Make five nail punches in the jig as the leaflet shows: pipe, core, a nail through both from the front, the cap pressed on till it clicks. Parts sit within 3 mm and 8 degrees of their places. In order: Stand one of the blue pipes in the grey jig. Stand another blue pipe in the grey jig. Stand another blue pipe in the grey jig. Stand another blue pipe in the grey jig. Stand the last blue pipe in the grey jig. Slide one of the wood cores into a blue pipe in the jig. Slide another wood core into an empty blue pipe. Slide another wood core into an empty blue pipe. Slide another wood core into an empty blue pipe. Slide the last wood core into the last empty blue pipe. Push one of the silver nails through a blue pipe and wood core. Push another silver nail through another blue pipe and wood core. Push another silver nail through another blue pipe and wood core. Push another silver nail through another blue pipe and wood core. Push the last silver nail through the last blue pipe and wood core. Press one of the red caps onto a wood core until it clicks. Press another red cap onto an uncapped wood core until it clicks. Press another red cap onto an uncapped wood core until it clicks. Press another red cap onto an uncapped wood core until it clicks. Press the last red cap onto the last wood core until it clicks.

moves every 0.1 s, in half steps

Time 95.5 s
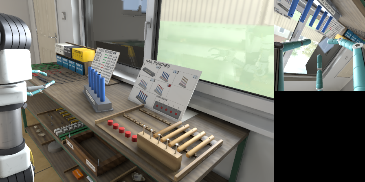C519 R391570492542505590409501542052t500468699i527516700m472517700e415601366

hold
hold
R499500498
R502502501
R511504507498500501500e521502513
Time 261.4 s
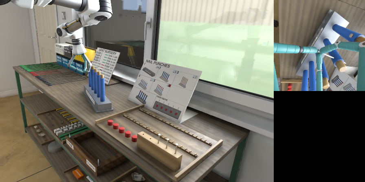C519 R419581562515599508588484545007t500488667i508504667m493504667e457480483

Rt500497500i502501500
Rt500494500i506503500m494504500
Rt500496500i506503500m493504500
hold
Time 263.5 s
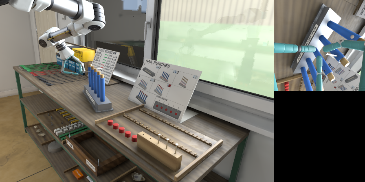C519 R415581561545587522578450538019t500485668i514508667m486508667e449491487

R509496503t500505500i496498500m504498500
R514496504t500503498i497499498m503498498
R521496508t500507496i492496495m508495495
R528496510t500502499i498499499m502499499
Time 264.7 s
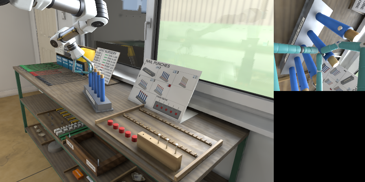C519 R429581568545587522578450538008t500490667i509505667m491505668e453487485

hold
hold
hold
hold
hold
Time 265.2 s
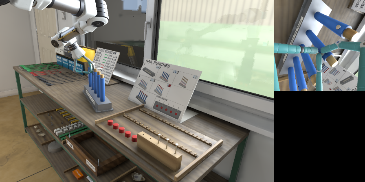C519 R430581568545587522578450538008t500490667i509505667m491505668e453486485

R483484486t500497500i503502500m498502500
R470470476498498499500t500493500i507504500m493505500
R471444454491496497500i507504500
R488426435483490493500t500496500i504502500m496502500
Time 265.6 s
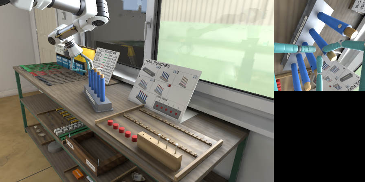C519 R427578565545587521577450540021t500484667i515508667m485509668e454485485

R519424419472486490500
R543436407464482486500i499500500
R558452403458482486500
R564464401456482486500
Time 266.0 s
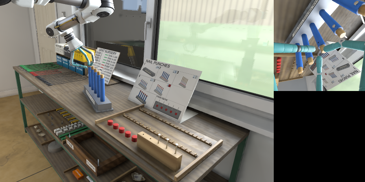C519 R433566549550586509568454557023t500483667i515509667m484509668e459476482

R566470400455482489500
R568474400455480489500
R568476400455480491500
R568476400454482493500
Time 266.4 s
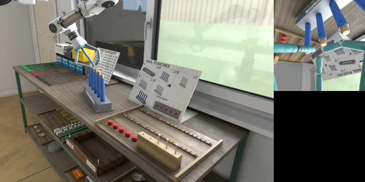C519 R445562532555583494558467574023t500483667i515509667m484509668e464467477

R568476400454482493500
R568476400453484496500
R568476400453484498500
R568476400452484500500e517454468
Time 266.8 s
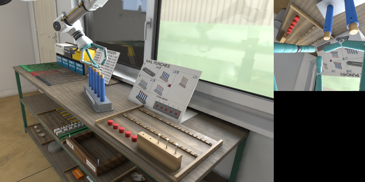C519 R456559515559578479549487586023t500483667i515509667m484509668e468457471

R568482400452484500500e516462470
R566490400453484502500
R568504400453486502500
R568514400453486504500
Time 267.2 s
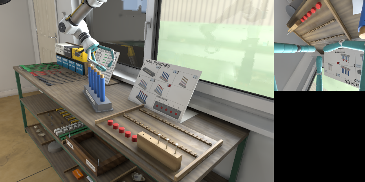C519 R468557498561571464541511591023t500483667i515509667m484509668e470450466

R568528400454488506500
R570536399452488508500
R570544399452490508500
R570546401453490510500
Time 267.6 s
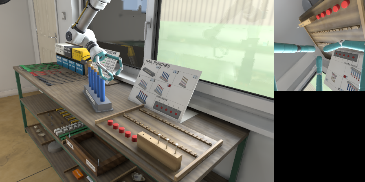C519 R479563481561562450534537587023t500483667i515509667m484509668e470448466

R568548400453490510500
R568548400454492512500
R568550400454492514500
R570550401455494516500
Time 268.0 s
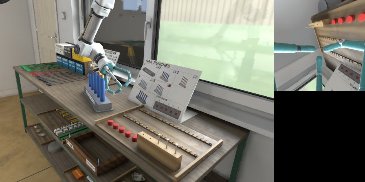C519 R489570466560552439527558577023t500483667i515509667m484509668e469452469

R570550399455494516500
R570548399455496518500
R570548399455496518500
R570548399456498520500
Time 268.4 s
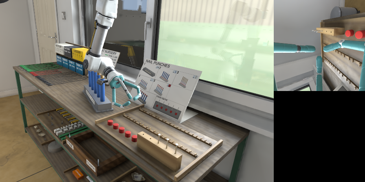C519 R502578447557539427518580557023t500483667i515509667m484509668e468460472

R569550397456500520500
R570550399456500522500
R570550399456502522500
R570548399459502523500
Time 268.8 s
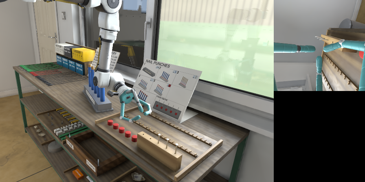C519 R513586431552526419508594534023t500483667i515509667m484509668e466474475

R566548402461504522500
R562544410465504521500
R551538426470504518500
R537528443477502513500e482582489
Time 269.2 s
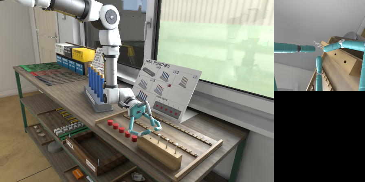C519 R523593416547514413497599515023t500483667i515509667m484509668e464491473

R522516464486502509500
hold
hold
hold
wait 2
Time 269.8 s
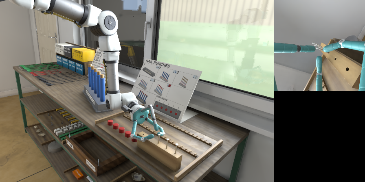C519 R525595413546512412494599510023t500483667i515509667m484509668e463497473

hold
hold
R498496501
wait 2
R503500489
R508500479
R512500471
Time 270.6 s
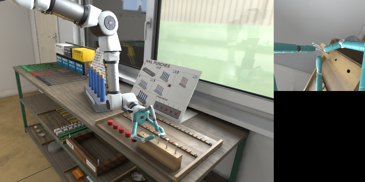C519 R526595412546512412494599510023t500483667i515509667m484509668e463497472

R514500471
R510500478
hold
hold
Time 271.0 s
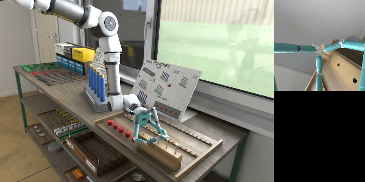C519 R528595409546512412495599510023t500483667i515509667m484509668e463498472

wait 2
Rt500505500i496497500m505498500
hold
Rt500505500i496497500m504498500
Rt500499500i496498500m504497500
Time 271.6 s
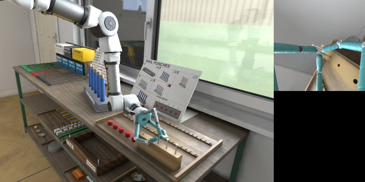C519 R528595408546512412495599510013t500487668i511506667m489507668e463498472

Rt500499500i496498500m504497500
R498498499i496498500m504497500
Ri496498500m504497500
Ri500500499m501500500
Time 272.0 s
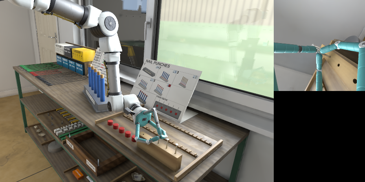C519 R528595408546512412494599510008t500485668i507504668m493504668e463498472

Rt500503498i498499498m503499498
Rt500506497i495497496m505498496
R498492499t500504498i496498498m503498497
R498486499t500502499m503499498
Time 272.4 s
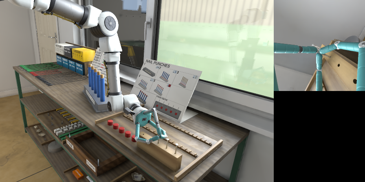C519 R528595408546512412494599510006t500488667i507503666m494503667e463498472

R498474499
R498460499i497499499
R498444499
R497432497
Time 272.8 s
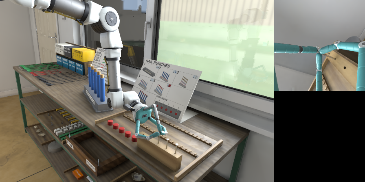C519 R528591409546512412494599510006t500487667i507504667m494503667e464492473

R498420499
R498414499
R485420513508502498500m503499499
R461440537519502492500
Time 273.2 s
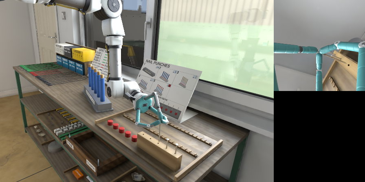C519 R527577409546513412495599511006t500488667i507504667m494503667e467478473

R438460565531502486500
R419470583539502484500
R411472592543504483500
R408474595545506482500
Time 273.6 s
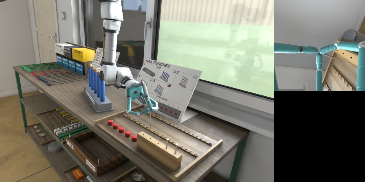C519 R516573421547526416502595531005t500488667i507504667m494503667e467462473

R408474597547508482500e506428477
R408474597547510482500
R408474597547512483500
R408474595547514483500
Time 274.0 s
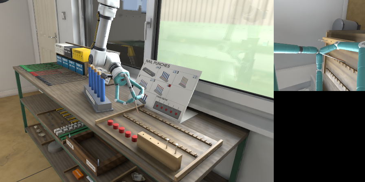C519 R501570438547543423513583554005t500488667i507504667m494503667e468449469

R408474595546516486500
R408474595546516486500
R408474595546518488500
R408476595545520488500
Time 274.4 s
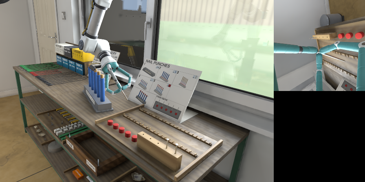C519 R486567455545558432525564572005t500488666i507504667m494503667e468441465

R408476595545520490500
R408476595546522492500t500501500e508496485
R410476595546522492500
R410476595544524493500m503499498
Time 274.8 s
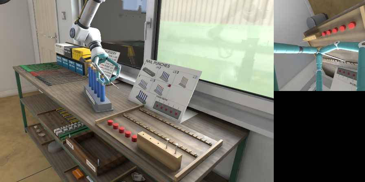C519 R471565471541572444537542583005t500488667i507504667m494503667e469438462

R410476595544526495500
R410476595543526497500
R409478593543526497500i496500498
R409480593544528499500
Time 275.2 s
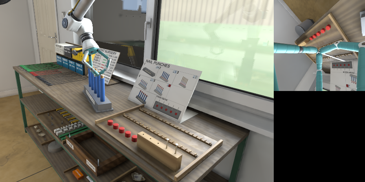C519 R456562488537583458550521584005t500488667i507504667m494503667e470439462

R409486593542530502500
R410496595542530502500
R412504594541530504500e497546526
R411510592541530504500e498556528
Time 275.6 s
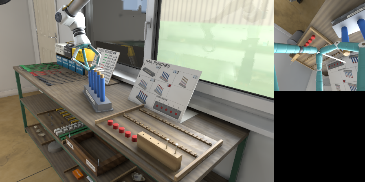C519 R441562505530591473564502577005t500488667i506504667m494503667e469445465

R411514592540530507500
R409514593540532509500
R411520592539532511500m503500499
R411528592539532511500i496499498
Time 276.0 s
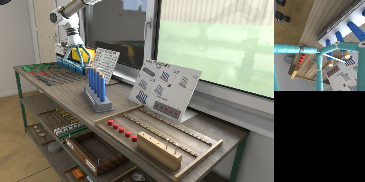C519 R426565522523597489577489563005t500488667i506504667m494503667e468454470

R418542586537530512500
R427560577533528511500m504499498
R450566563526522511500t500502499i496498498
R479562546517514507500i495498498m505499498
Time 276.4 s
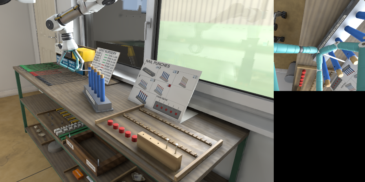C519 R414574536517599503587484547005t500488667i506504667m494503667e464466477

R498546528510508505500
Rt500501499i496499498m504499498
Rt500500499m503499498
R500500500t500499500
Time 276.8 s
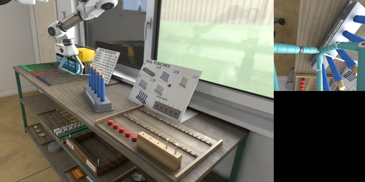C519 R413580540515599506589484543005t500488666i506504667m494503667e463469478

hold
R499498498502498499500t500501500i497499498
hold
hold
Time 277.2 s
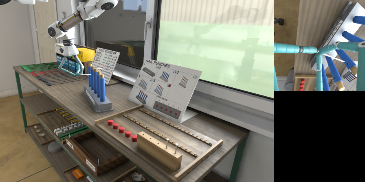C519 R413580541515599507588484544005t500488666i506504667m494503666e463469478

R501496496
hold
R501498498501500498500
R501500498504500493500
R502500499505500490500
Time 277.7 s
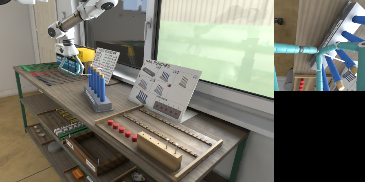C519 R414580541515599508588483544005t500488667i506504667m494503666e463469478

R504500499505500490500m504500499
R504498499504500493500
R501498498
Ri496499498
